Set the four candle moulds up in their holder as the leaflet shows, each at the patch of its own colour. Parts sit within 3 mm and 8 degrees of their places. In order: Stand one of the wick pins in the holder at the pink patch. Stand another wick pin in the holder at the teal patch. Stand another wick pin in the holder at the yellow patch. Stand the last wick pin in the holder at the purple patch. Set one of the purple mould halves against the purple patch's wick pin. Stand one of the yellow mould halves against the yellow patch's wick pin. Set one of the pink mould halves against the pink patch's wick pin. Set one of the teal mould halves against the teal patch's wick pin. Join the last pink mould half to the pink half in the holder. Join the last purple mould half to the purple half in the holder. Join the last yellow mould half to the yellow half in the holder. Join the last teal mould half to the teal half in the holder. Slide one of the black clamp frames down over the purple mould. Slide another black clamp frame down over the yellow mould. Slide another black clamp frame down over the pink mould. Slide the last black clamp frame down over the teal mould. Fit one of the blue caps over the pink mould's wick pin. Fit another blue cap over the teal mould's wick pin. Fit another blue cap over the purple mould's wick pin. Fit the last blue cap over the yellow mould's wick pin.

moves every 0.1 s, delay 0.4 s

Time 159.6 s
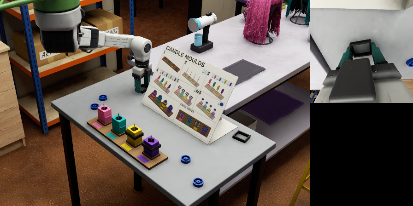C533 R487771696500600500440500420058e432679644

R489471482500490500500e462484507
R482475468500483500500e452487503
R476478455499476500500e445491497
R472479447499472500500e444493493
R469479444499469500500e445495489
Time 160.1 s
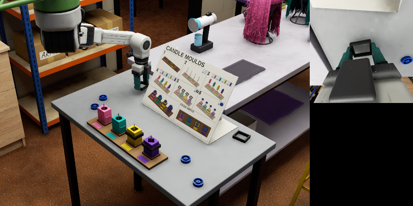C533 R486765694500600501443500418058e428677646

R469479443499469500500e449497485
R469479444499469500500e453498482
R470479444499469500500e457500480
R469479444498469500500e460501478
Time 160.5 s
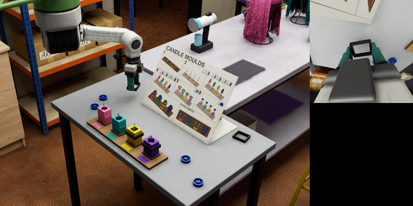C533 R475756675500600501475501403058e405672645

R469479444498469500500
R471482447499471501500
R474489450499473501500
R479503460499478501500
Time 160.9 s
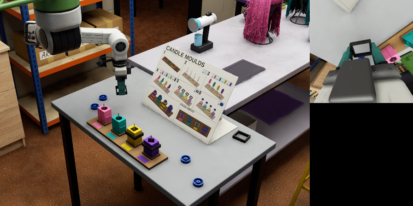C533 R463747652501600501520501402058e385671638

R484516471499484500500
R491519483500491500500
R496515491500495500500
R499509497
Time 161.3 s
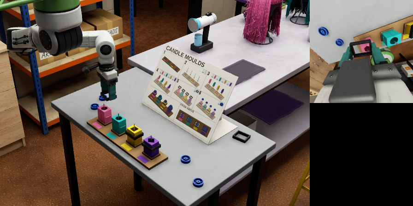C533 R451741630500600500557500418058e370673627

R500504499
R500501499
hold
hold
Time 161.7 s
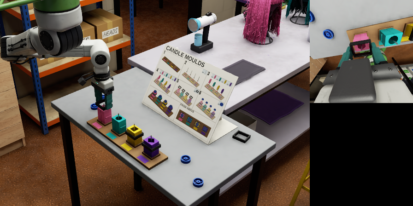C533 R448748624500600500567500425058e365679619

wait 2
R500501500
R500503500
R500505500
R500505500
R500505500
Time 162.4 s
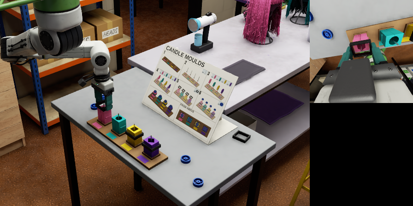C533 R448749624500600500567500425058e365680619

R499505500
R499505500
R500505500
R500506500
